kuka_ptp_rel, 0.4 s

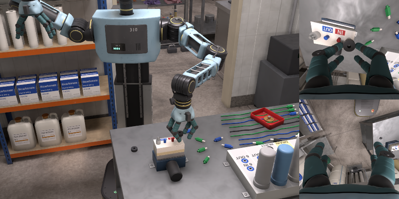R joints 167 58 -130 96 -51 116 123, 363 -330 490, 0 0 -100, 0 100 0, 112, tips 19 -66 131, 19 66 131, -19 66 131, -19 -66 131. L joints 75 39 -73 75 -104 94 150, 565 245 148, 0 1 -100, -44 90 0, 26, tips 18 21 131, 19 -21 131, -19 -22 130, -19 21 131. Torso joints 771. Base. Camera 1599 171 908, -86 -4 -50, -3 100 -2

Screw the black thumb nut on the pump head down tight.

L: PTP_REL {A1 -0.16, A2 0.22, A3 0.02, A4 0.45, A5 -0.14, A6 -0.12, A7 0.91}
L: GRIP(26.4)
L: SET_thumb({thumb_x 0.0, thumb_y 3.6, thumb_z 2.2})
L: SET_index({index_x 0.0, index_y -6.7, index_z 2.3})
L: SET_middle({middle_x 0.0, middle_y -0.4, middle_z 2.6})
L: SET_ring({ring_x 0.0, ring_y 0.2, ring_z 3.4})
